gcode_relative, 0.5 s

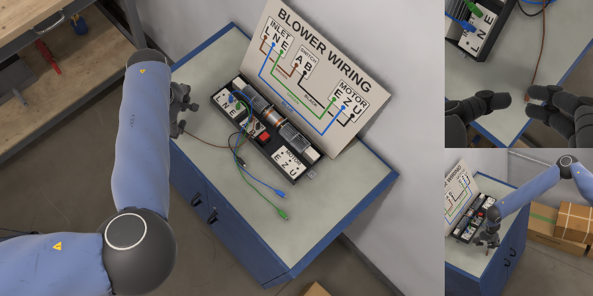R 865 -310 80, 23 0 -97, -92 -34 -21, 20, tips 0 -22 159, 15 21 160, -15 21 160. Base. Camera 536 -735 1184, 28 23 -93, 64 -77 0

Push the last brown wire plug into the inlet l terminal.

G91 G1 X-10.5 Y5.5 Z-48.3 A-0.4 B9.7 C-5.0 S20.2
